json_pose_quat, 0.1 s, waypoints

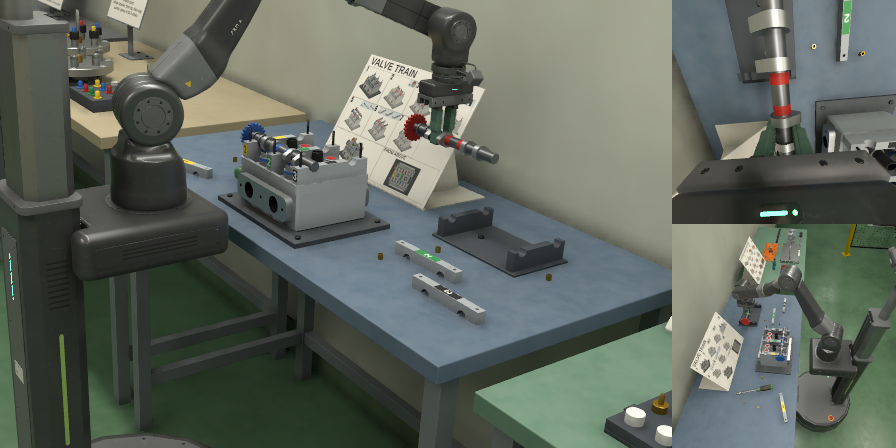R 620 -214 196, -1 0 -100, -100 2 1, 22. Base. Camera -647 -1530 695, 57 74 -36, 81 -59 5
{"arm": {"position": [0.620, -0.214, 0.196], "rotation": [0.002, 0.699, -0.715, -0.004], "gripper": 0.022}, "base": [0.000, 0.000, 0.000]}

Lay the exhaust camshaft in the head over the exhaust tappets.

{"arm": {"position": [0.579, -0.154, 0.223], "rotation": [0.001, 0.700, -0.714, -0.001], "gripper": 0.000}}
